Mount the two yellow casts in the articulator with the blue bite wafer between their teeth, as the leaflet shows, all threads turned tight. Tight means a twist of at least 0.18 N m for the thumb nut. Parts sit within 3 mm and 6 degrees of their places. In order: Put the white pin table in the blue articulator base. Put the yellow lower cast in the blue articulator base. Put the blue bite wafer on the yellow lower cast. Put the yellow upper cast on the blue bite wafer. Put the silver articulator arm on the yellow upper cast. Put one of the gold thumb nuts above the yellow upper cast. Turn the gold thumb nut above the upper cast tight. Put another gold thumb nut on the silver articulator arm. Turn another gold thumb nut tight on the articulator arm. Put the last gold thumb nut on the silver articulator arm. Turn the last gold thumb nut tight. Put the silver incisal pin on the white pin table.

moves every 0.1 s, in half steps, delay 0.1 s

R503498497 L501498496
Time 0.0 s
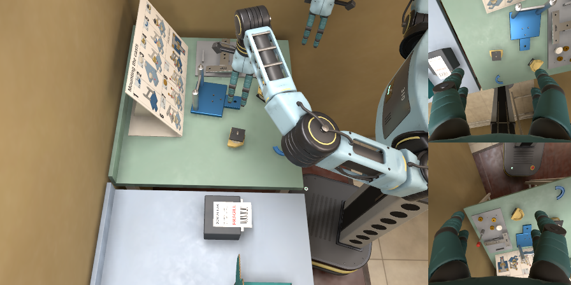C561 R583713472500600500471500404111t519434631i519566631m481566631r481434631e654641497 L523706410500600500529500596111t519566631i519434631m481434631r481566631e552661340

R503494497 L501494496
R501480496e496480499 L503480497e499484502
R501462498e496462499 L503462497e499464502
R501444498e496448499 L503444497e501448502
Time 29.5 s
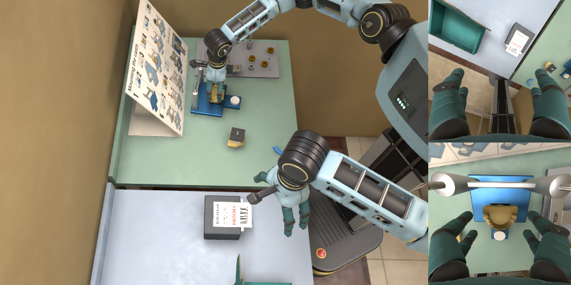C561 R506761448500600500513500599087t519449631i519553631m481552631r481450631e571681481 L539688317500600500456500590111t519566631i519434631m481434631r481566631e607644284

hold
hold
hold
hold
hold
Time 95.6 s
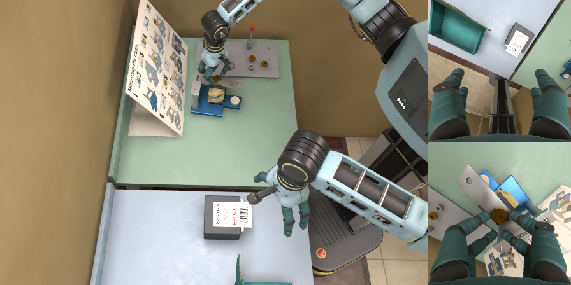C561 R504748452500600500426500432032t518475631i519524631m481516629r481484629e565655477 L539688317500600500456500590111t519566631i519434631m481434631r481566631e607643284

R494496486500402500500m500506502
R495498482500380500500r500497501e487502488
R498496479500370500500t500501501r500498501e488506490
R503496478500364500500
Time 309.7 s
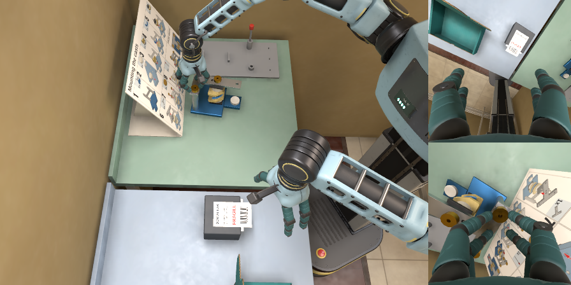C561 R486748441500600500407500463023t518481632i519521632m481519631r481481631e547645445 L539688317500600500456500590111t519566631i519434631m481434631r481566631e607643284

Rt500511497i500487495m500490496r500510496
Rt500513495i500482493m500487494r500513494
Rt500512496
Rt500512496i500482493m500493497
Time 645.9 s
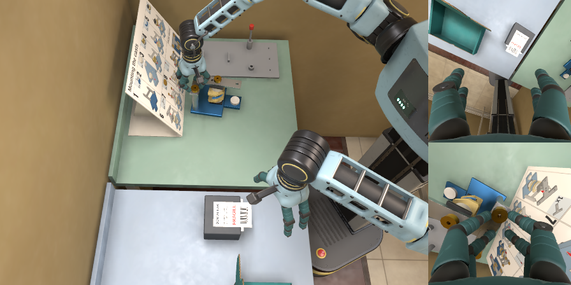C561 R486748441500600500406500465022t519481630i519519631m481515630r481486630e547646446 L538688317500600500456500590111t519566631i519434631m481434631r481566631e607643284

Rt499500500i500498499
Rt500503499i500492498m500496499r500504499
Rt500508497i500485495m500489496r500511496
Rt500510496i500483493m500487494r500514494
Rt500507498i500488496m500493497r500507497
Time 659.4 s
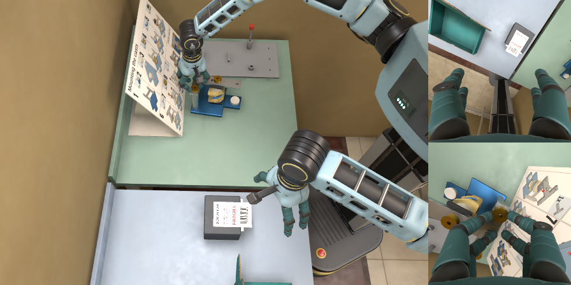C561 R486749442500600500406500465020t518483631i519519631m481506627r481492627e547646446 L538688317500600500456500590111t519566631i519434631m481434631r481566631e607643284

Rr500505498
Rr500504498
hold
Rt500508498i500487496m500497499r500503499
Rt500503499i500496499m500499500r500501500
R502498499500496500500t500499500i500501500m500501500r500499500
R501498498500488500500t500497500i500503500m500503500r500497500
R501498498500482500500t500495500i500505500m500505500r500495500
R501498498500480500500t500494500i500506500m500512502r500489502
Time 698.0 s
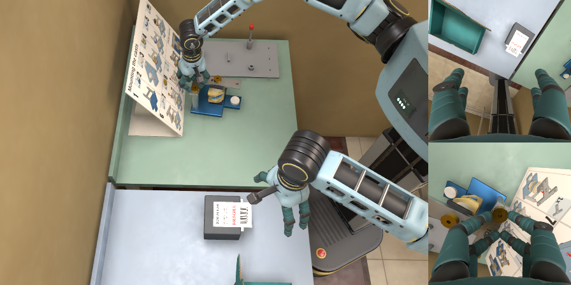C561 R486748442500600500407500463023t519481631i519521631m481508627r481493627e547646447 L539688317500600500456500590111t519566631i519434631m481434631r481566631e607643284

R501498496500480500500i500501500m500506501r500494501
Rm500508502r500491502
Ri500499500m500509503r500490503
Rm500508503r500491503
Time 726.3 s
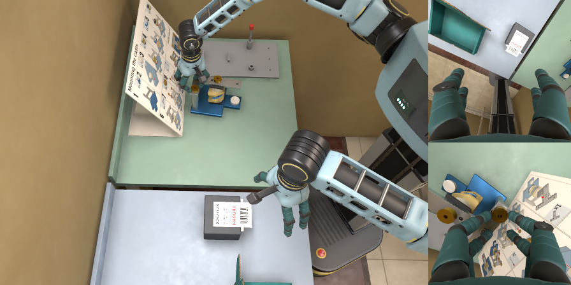C561 R485749441500600500411500454024t519480631i519521631m481519631r481480630e547647447 L539688317500600500456500590111t519566631i519434631m481434631r481566631e607644284

R508498500500522500500t500499500i500501500r500504501
R506498500500516500500m500497501
Rt500506498i500492498m500495498r500504499
Rt500510497i500485496m500490495r500509496
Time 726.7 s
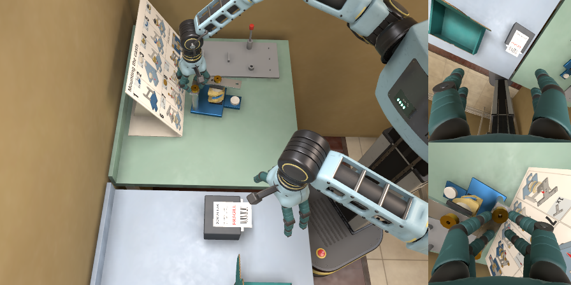C561 R486749442500600500407500464025t519480631i519521631m481516632r481484631e547646447 L539688317500600500456500590111t519566631i519434631m481434631r481566631e607644284

Rt500513496i500481494m500486493r500514494
Rr500511495
Rt500512496m500493497
Ri500482493
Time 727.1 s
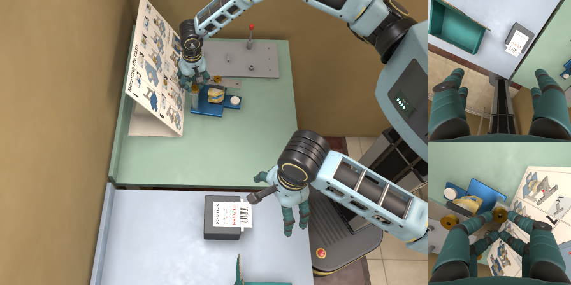C561 R486749442500600500406500466019t519483631i519519631m481506627r481493627e547646447 L538688317500600500456500590111t519566631i519434631m481434631r481566631e607644284

hold
Rt500508498i500486496m500497499r500503499
R502496499502498501500t500503500i500495499m500499500r500501500
R502498499502494501500t500499500i500501500m500501500r500499500
R502498499500488500500t500497500i500503500m500503500r500497500
R501498498500484500500t500495499i500505499m500505500r500495500
R501498498500482500500t500494499i500506499m500512502r500489502
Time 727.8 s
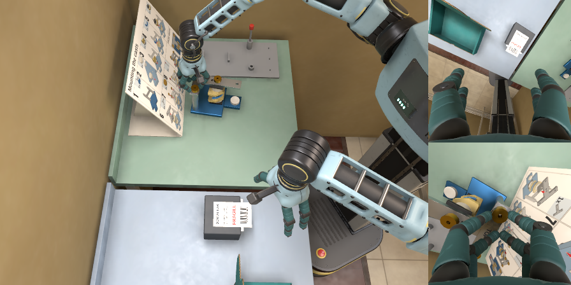C561 R486749442500600500407500463023t519481631i519521631m481507627r481492628e547646447 L539688317500600500456500590111t519566631i519434631m481434631r481566631e607644284

R501498498500482500500t500496500i500504500m500513503r500488503
Ri500501500m500511503r500489503
R503498497500494500500i500499500m500508502
Rt500501500r500496501
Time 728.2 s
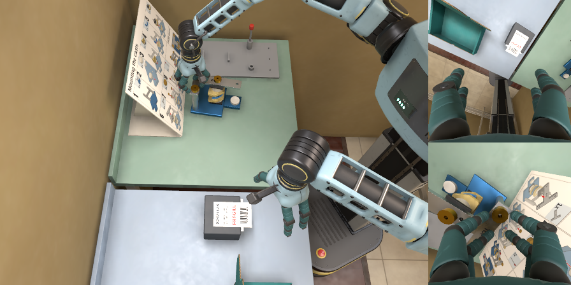C561 R485749441500600500411500454033t519476631i519525631m481519630r481481630e547647447 L538688317500600500456500590111t519566631i519434631m481434631r481566631e607644284

hold
Rr500498500
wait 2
R504496501500502500500t500505500i500490500m500496500r500504500
R504496501500506500500
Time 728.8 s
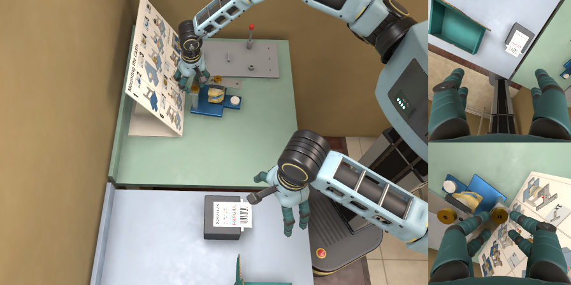C561 R485749441500600500412500453031t519476631i519524631m481523631r481476631e547647447 L539688317500600500456500590111t519566631i519434631m481434631r481566631e607644284

R506496502500516500500i500495500
R508496500500524500500t500502500i500501499m500496500r500504500
R508496500500522500500t500499500i500501499m500496500r500504500
R506498500500514500500r500504501
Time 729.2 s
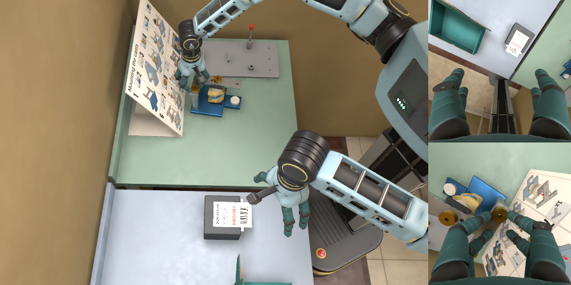C561 R486748441500600500408500460023t519480631i519520631m481519631r481480631e547646447 L538688317500600500456500590111t519566631i519434631m481434631r481566631e607644284

R504498499t500501500i500498500m500500501r500501500
Rt500506498i500492498m500495498r500506498
Rt500510497i500485496m500489496r500511495
Rt500512496i500483494m500485494r500514494
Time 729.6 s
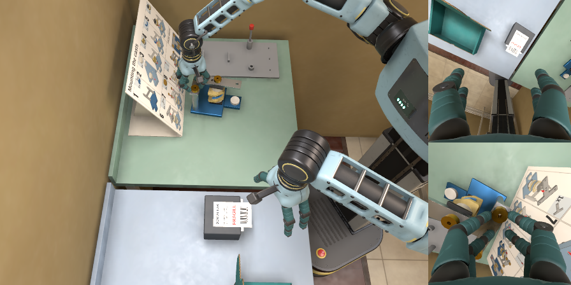C561 R486748442500600500406500466021t519481631i519519631m481515630r481485630e547646446 L538688317500600500456500590111t519566631i519434631m481434631r481566631e607644284

Rm500489495
Ri500484494m500493497
hold
Rt500508498i500487496m500497499r500503499
Rt500503500i500496499m500499500r500501500
R504496499500496500500t500499500i500501500m500501500r500499500
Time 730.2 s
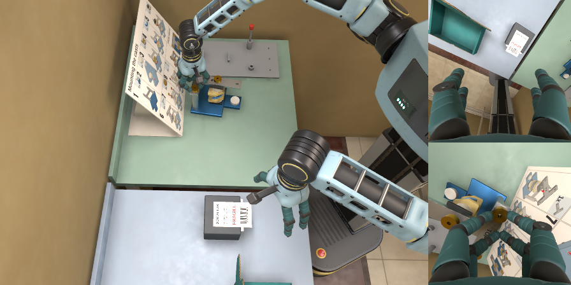C561 R486748442500600500406500466020t519482631i519519631m481507627r481493627e547646446 L539688317500600500456500590111t519566631i519434631m481434631r481566631e607644284

R502498499499488502500t500497500i500503500m500503500r500497500e498508506
R501498498499482502500t500495500i500505500m500505500r500495500
R501498498502480501500t500494500i500505500m500511502r500489502
R501498498502482501500t500497500m500512503r500488503
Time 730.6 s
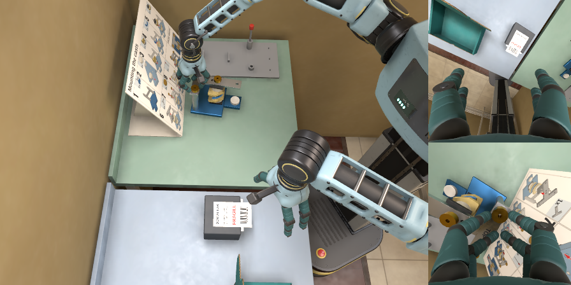C561 R486748441500600500409500459027t519478631i519522631m481510627r481490627e547646447 L539688317500600500456500590111t519566631i519434631m481434631r481566631e607643284

R502498499500488500500i500501500m500511503r500489503
R502496499i500499500m500508502r500492502
R504496499500498500500
Rm500503501
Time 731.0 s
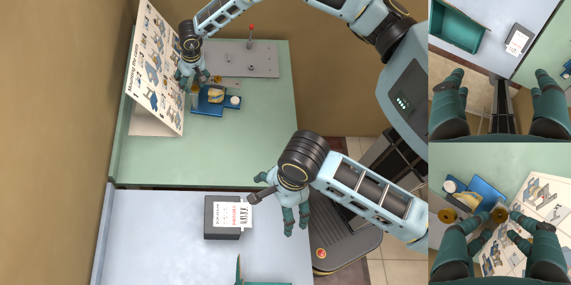C561 R485748441500600500412500453032t519476631i519524631m481522630r481478630e547647448 L538688317500600500456500590111t519566631i519434631m481434631r481566631e607643284

R504498499
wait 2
R502498499500502500500t500505500i500495500m500495500r500504501
R504498499500508500500
R506498500500516500500t500505500i500495500m500495500
R508498500500524500500t500505500i500498500m500495500r500505500
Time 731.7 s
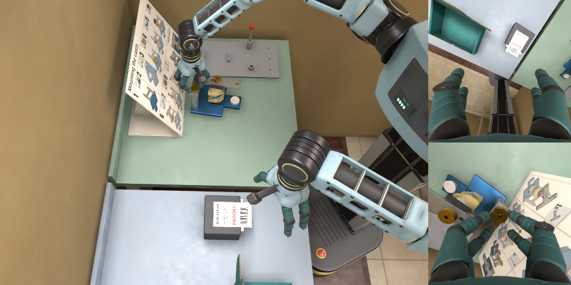C561 R486748441500600500411500454025t519479631i519521631m481521631r481479631e547647447 L539688317500600500456500590111t519566631i519434631m481434631r481566631e607643284

R506498500500520500500t500501500m500498500r500503500
Rt500504499i500492498m500494498r500507498
Rt500507497i500486495m500489496r500511495
Rt500510496i500482493m500486494r500515494
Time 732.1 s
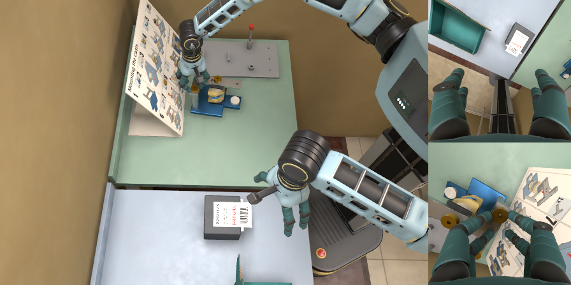C561 R486749441500600500406500465022t519481631i519520631m481516630r481485631e547646447 L539688317500600500456500590111t519566631i519434631m481434631r481566631e607643284

Rt500510496
Rt500511496i500483494m500492497r500508497
Rm500495498
hold
hold
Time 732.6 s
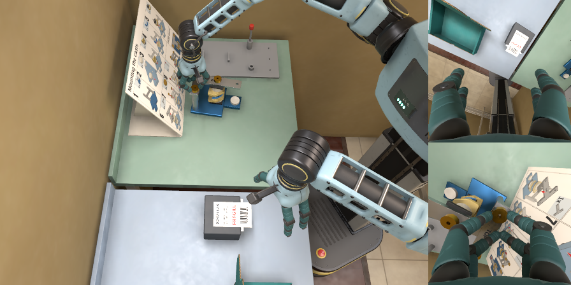C561 R486749441500600500406500465020t519482631i519518631m481507627r481494627e547646447 L539688317500600500456500590111t519566631i519434631m481434631r481566631e607643284

Rt500506498i500491497m500498499r500502499
R504496499499496502500t500501500i500500499m500499500r500500499
R502496499499490502500t500498500i500502500m500502500r500498500
R501498498500484500500t500496500i500504500m500504500r500496500
R501498498500480500500t500494500i500505500m500510502r500490502
R501498498500480500500t500494500m500512503r500488503
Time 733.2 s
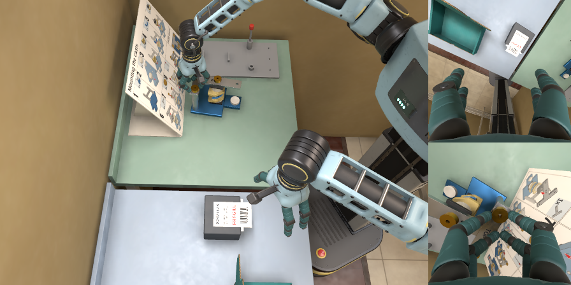C561 R486749441500600500409500459026t519479631i519522631m481509627r481491627e547647447 L539688317500600500456500590111t519566631i519434631m481434631r481566631e607643284

R501496498500486500500t500498500i500502500m500512503r500488503
Rr500491502
R504498499i500499500m500506501
R504498499r500497501
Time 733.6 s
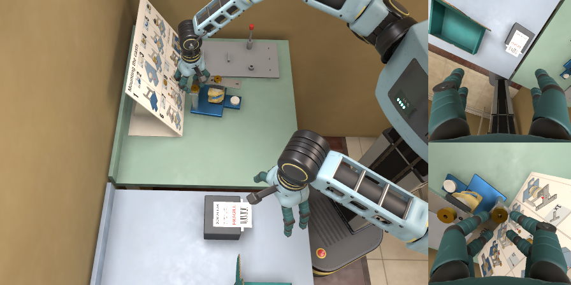C561 R485748441500600500412500452032t519476631i519525631m481521630r481479630e547647447 L539688317500600500456500590111t519566631i519434631m481434631r481566631e607643284

Rr500498501
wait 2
R504498499500502500500t500504500i500495500m500496500r500505500
R504496499500508500500
R506496500502516501500t500504500i500495500r500505500
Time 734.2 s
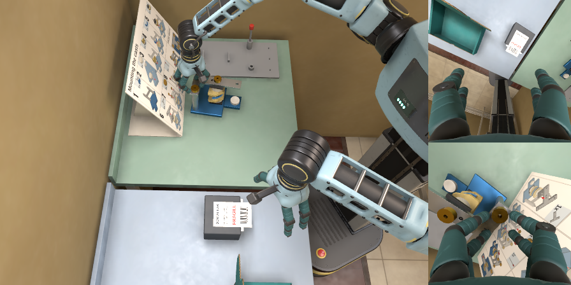C561 R485749441500600500412500452028t519478631i519522631m481522631r481478631e547647447 L539688317500600500456500590111t519566631i519434631m481434631r481566631e607643284

R508496500501524502500t500504500i500495500m500496500r500505500
R508498500499522502500t500504500i500501500r500505500
R506498500500516500500t500499500i500501500m500496501
Rm500496501
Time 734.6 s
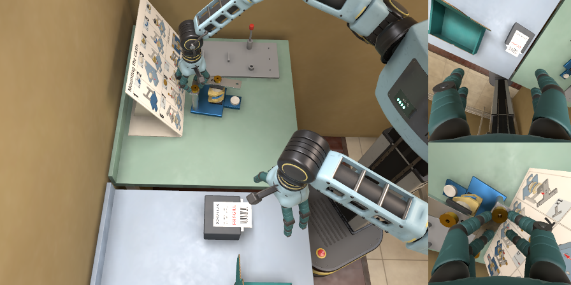C561 R486748441500600500407500462023t519481631i519520632m481518631r481483631e547646447 L538688317500600500456500590111t519566631i519434631m481434631r481566631e607643284

Rt500504499i500491498m500496499r500505498
Rt500509498i500485496m500491496r500511496
Rt500512496i500481493m500487493r500515493
Rm500489495r500512495
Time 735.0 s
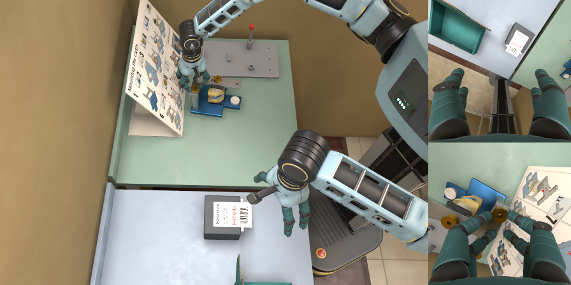C561 R486749442500600500406500466020t519482631i519519631m481512629r481491629e547646446 L538688317500600500456500590111t519566631i519434631m481434631r481566631e607643284

Rt500512496i500482493m500492497
Rm500494498
Rt500508497i500486495m500496498r500504498
R504498499500498500500t500503499i500495498m500499499r500502499
R502498499500494500500t500499500i500501500m500501500r500499500
R502498499500488500500t500497500i500503500m500503500r500497500
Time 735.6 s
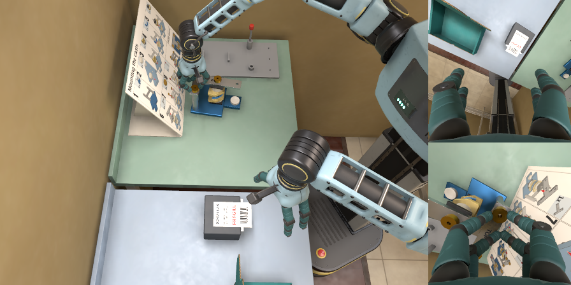C561 R486749442500600500406500465020t519482631i519519631m481508627r481495627e547646446 L538688317500600500456500590111t519566631i519434631m481434631r481566631e607643284

R501498498499482502500t500495500i500505500m500505500r500495500
R501498498499482502500t500494500i500505500m500510502r500487502
R501496496500482500500t500497500m500511503r500486503
Ri500501500m500510503r500488503
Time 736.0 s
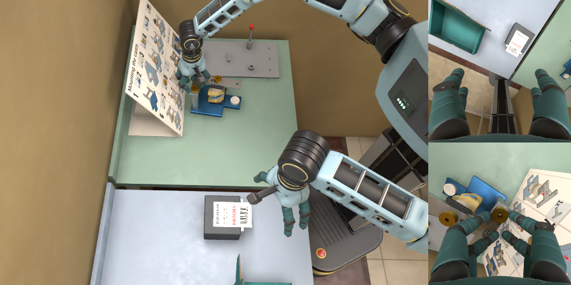C561 R486749441500600500410500457029t519477631i519523631m481513628r481490628e547647447 L539688317500600500456500590111t519566631i519434631m481434631r481566631e607643284

R502496499500494500500m500507502r500492502
hold
Rr500497501
R504498499
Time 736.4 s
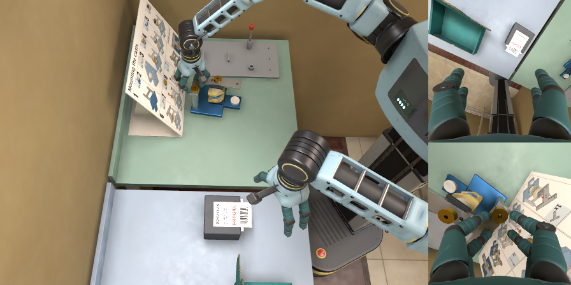C561 R486748441500600500412500453032t519476631i519524631m481523631r481477631e547647447 L539688317500600500456500590111t519566631i519434631m481434631r481566631e607643284

Rm500501500
hold
Rt500505500i500495500m500495500r500505500
R504498499500502500500t500509500m500495500
R504498499500508500500t500504500i500495500r500505500
R506498500500516500500t500504500i500495500m500495500r500505500
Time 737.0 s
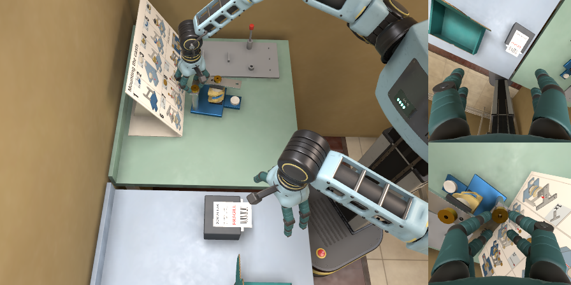C561 R486749441500600500411500454023t519481631i519521631m481519631r481481631e547647447 L539688317500600500456500590111t519566631i519434631m481434631r481566631e607643284

R506498500500524500500t500501500i500499500m500498500r500502500
R506498500500522500500t500505499i500493498m500495498r500506498
Rt500509497i500487495m500490496r500511496
Rt500512496i500483493m500486494r500515494
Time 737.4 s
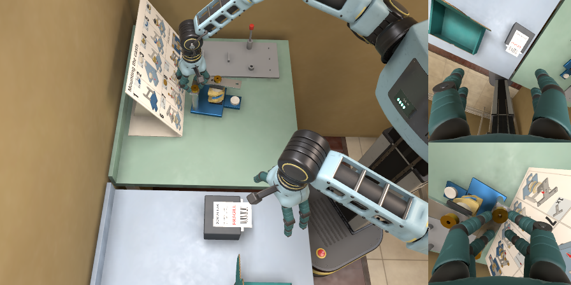C561 R486749441500600500406500465021t519482631i519520631m481514630r481486630e547646446 L539688317500600500456500590111t519566631i519434631m481434631r481566631e607643284

Rt500511496r500511495
Rt500512496i500483494m500492497r500508497
Rr500505498
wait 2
Rt500506498i500491497m500498499r500502499
R502498499500496500500t500499500i500499500m500500499r500500499
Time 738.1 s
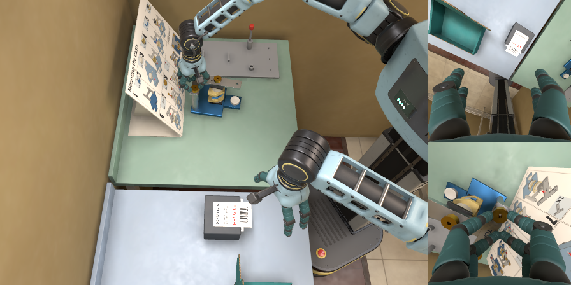C561 R486749442500600500406500465019t519483631i519519631m481507627r481494627e547646446 L539688317500600500456500590111t519566631i519434631m481434631r481566631e607643284

R501498498500490500500t500498500i500502500m500502500r500498500
R501498498500484500500t500496500i500504500m500504500r500496500
R501498498500480500500t500494500i500506500m500510502r500489502
R501498498499480502500t500494500i500506500m500512503r500487503e500508506
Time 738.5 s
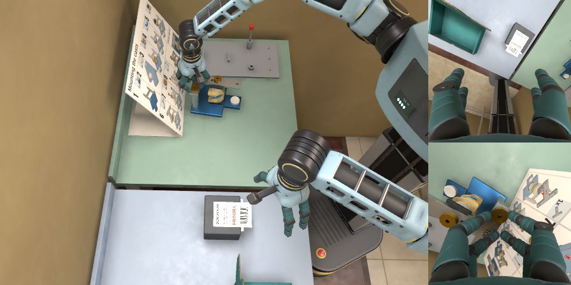C561 R486749441500600500409500459026t519480631i519522631m481509627r481491627e547647447 L539688317500600500456500590111t519566631i519434631m481434631r481566631e607643284

Rt500497500i500501500m500511503r500488503
Rm500508502r500492502
R504496499502498501500t500501500m500505502
Rr500497501
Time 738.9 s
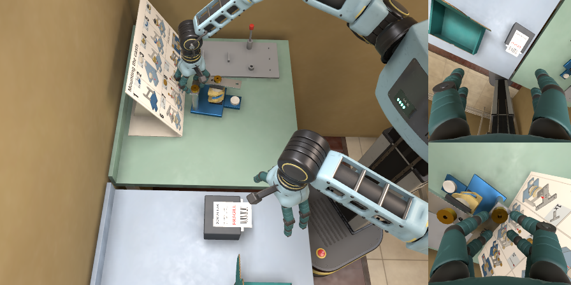C561 R485749441500600500412500453032t519475631i519524631m481521630r481478630e547647448 L539688317500600500456500590111t519566631i519434631m481434631r481566631e607643284

Rm500502501
hold
Rm500501500
Rt500505500i500495500m500495500r500505500
R504498499500502500500
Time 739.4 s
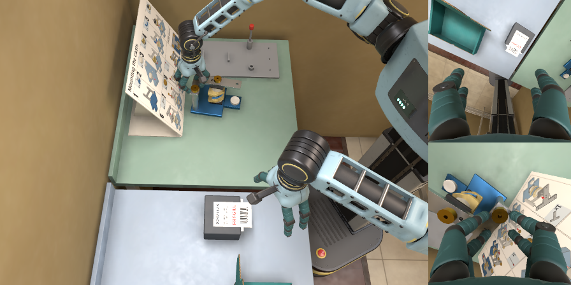C561 R485749441500600500412500452030t519477631i519523631m481523631r481477631e547647447 L539688317500600500456500590111t519566631i519434631m481434631r481566631e607643284

R504498499500508500500t500505500i500495500m500495500
R506498500500516500500t500505500i500498500m500495500r500505500
R508498502500524500500t500502499i500497499m500498499r500502499
R506498502500520500500t500505498i500490497m500492497r500507497
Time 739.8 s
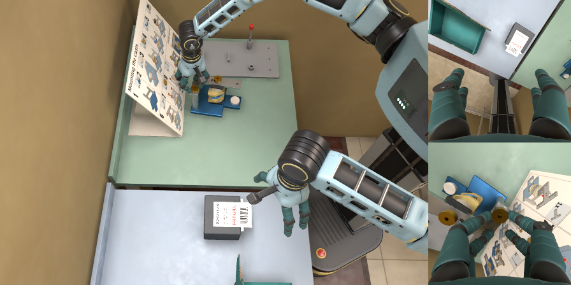C561 R486749441500600500409500458023t519481631i519521632m481517631r481483631e547647447 L539688317500600500456500590111t519566631i519434631m481434631r481566631e607643284

R504498499500514500500t500508497i500484494m500487495r500512495
Rt500510496i500482493m500486494r500513494
Rt500511497r500511496
Rt500511496m500494498
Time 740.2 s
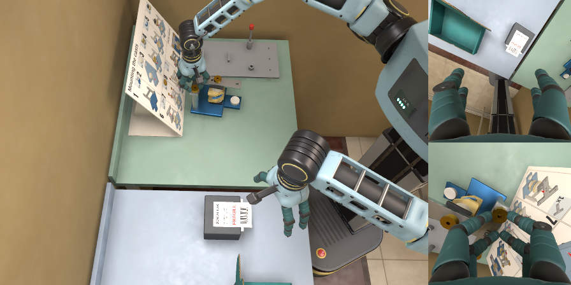C561 R486749441500600500406500465020t519482630i519518631m481506627r481493626e547646447 L538688317500600500456500590111t519566631i519434631m481434631r481566631e607643284

R504496499r500505499
Ri500483494
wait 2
R504496499500498500500t500505498i500491497m500498499r500502499
R502496499500494500500t500499500i500500499m500500499r500500499
R502496499500488500500t500498500i500502500m500502500r500498500
R501498498500484500500t500496500i500504500m500504500r500496500
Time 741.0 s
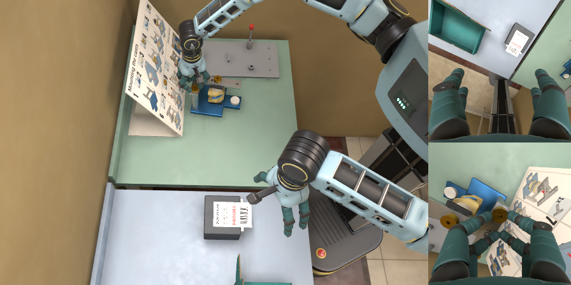C561 R486749441500600500407500463022t519481631i519520631m481507627r481493627e547646447 L538688317500600500456500590111t519566631i519434631m481434631r481566631e608643284

R501498498499482502500t500495500i500505500m500511502r500490502
R501498498499482502500t500495500i500505500m500512503r500488503
Rt500498500i500501500m500512503r500488503
R502496499500494500500m500508502
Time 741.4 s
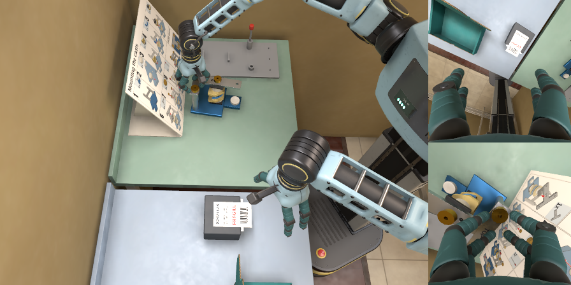C561 R485749441500600500411500454032t519476631i519525631m481516629r481484629e547647447 L539688317500600500456500590111t519566631i519434631m481434631r481566631e607643284

Ri500499500m500505501r500495501
Rm500503501r500497501
R504498499
hold
Rm500501500r500499500
Rt500505500i500495500m500495500r500505500
R504498499500502500500t500509500
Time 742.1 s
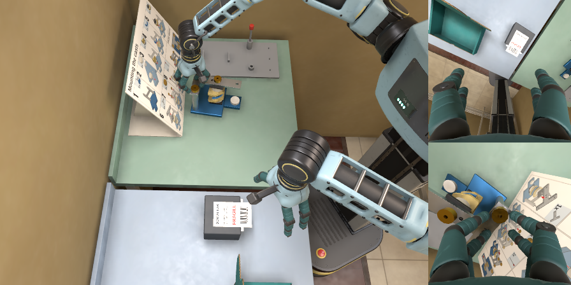C561 R485749441500600500412500453031t519476631i519524631m481523631r481477631e547647447 L539688317500600500456500590111t519566631i519434631m481434631r481566631e607643284

R504498499500506500500t500504500m500495500
R506498500500516500500i500498500m500495500r500505500
R506496500500524500500t500501499i500497499m500498499r500502499
R506498500500522500500t500506498i500491497m500492497r500508497
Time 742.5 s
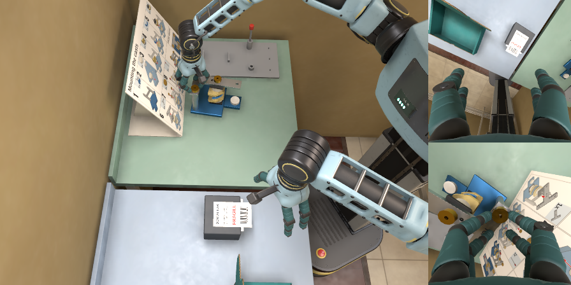C561 R486749441500600500409500457024t519481631i519521631m481517631r481483631e547647447 L539688317500600500456500590111t519566631i519434631m481434631r481566631e607643284

R506498500500514500500t500510497i500485495m500487495r500512495
Rt500511496i500484494m500486494r500514494
R504496499m500490496r500510496
Rt500510497i500484494
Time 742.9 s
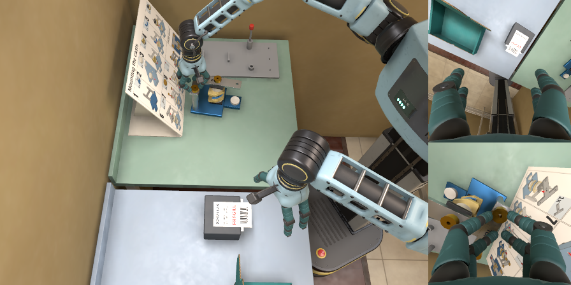C561 R486749442500600500406500465020t519483630i519519631m481506627r481493627e547646447 L538688317500600500456500590111t519566631i519434631m481434631r481566631e607643284

Rr500504499
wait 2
R502498499500498500500t500508498i500488496m500497499r500503499
R502498499500496500500t500503499i500496499m500499499r500501499
R502496499500490500500t500499500i500501500m500501500r500499500
R501496498500484500500t500497500i500503500m500503500r500497500
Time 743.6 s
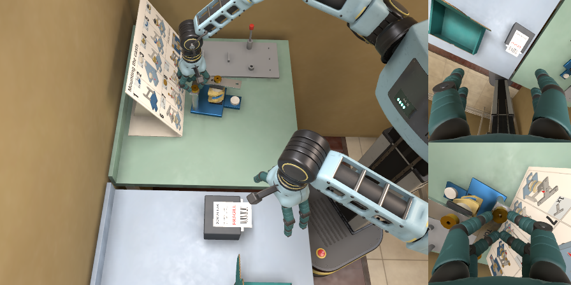C561 R486749442500600500407500464020t519482631i519519631m481507627r481493627e547646447 L539688317500600500456500590111t519566631i519434631m481434631r481566631e607643284

R501498498499480502500t500495500i500505500m500505500r500495500
R501498496499482502500
R503498497500488500500t500498500i500502500m500506501r500493501
Rt500499500m500509503r500491503
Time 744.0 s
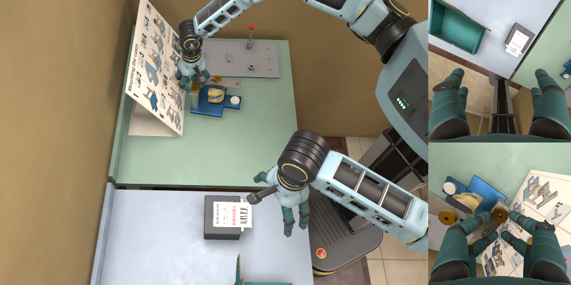C561 R486749441500600500411500455029t519478631i519524631m481511627r481489627e547647447 L538688317500600500456500590111t519566631i519434631m481434631r481566631e607643284

Ri500499500m500510503r500490503
Rt500499500m500509503r500492503
Rr500494502
hold
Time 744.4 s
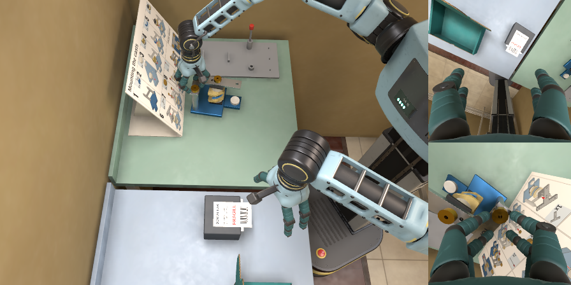C561 R486749441500600500412500453030t519477631i519524631m481521630r481479630e547647447 L539688317500600500456500590111t519566631i519434631m481434631r481566631e607643284

hold
R502496499499502502500t500504500i500496500m500496500r500505500
R504496501499506502500r500505500
R506496502500516500500i500496500r500505500
R508498500500524500500t500504500i500496500m500496500r500505500
